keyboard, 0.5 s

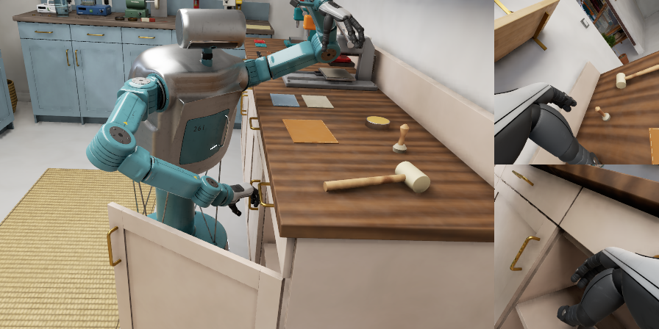R 38 706 1132, 25 89 37, 77 -42 49, 44, tips 15 17 124, 21 76 126, 4 76 125. L 298 219 1299, 19 97 -17, -71 26 65, 96, tips 15 12 123, 21 -106 124, 4 -106 125. Camera 965, 3 44 90, 100 -6 0

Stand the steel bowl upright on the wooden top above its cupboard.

R> d72 f84 s34 k5 e11 j2 x1
